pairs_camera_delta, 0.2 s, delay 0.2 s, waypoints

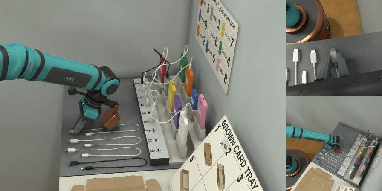R -247 122 1518, -51 77 38, -22 -55 81, 15. Base. Camera 976, 3 -83 -56

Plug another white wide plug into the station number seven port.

position x=+35 y=-35 z=-19 rotation rx=+2.9 ry=+9.2 rz=-12.7 grip=-15 | base forward=+0 left=+0 turn_left=+0.0
